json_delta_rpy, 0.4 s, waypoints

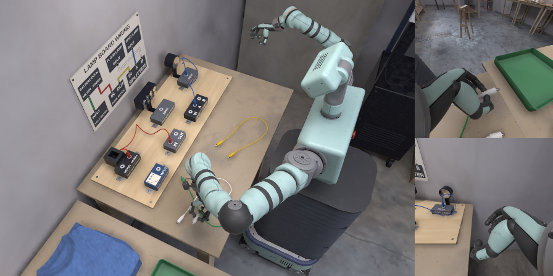R 470 -401 1082, 23 52 -82, 91 -41 0, 24, tips 13 14 90, 13 65 92, 5 36 62. L 334 469 971, 23 65 -72, 96 -1 30, 2, tips 15 -27 91, 15 -46 93, 6 -37 53. Base. Camera 93 855 2120, 26 -51 -82, -89 -45 0

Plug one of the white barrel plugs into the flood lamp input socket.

{"right": {"position": {"x": 0.0, "y": -0.1, "z": 0.1}, "grip": 0.30, "thumb": {"thumb_x": -0.3, "thumb_y": -0.1, "thumb_z": 0.4}, "index": {"index_x": -0.5, "index_y": 0.2, "index_z": -0.1}, "middle": {"middle_x": 0.0, "middle_y": 0.6, "middle_z": -0.7}}, "left": {"position": {"x": 8.5, "y": -14.9, "z": 52.5}, "rotation": {"roll": -6.1, "pitch": -12.9, "yaw": 10.2}, "grip": 0.00, "thumb": {"thumb_x": 3.7, "thumb_y": -23.2, "thumb_z": -16.1}, "index": {"index_x": 6.0, "index_y": 21.9, "index_z": -20.0}, "middle": {"middle_x": 0.0, "middle_y": -0.7, "middle_z": -0.8}}}
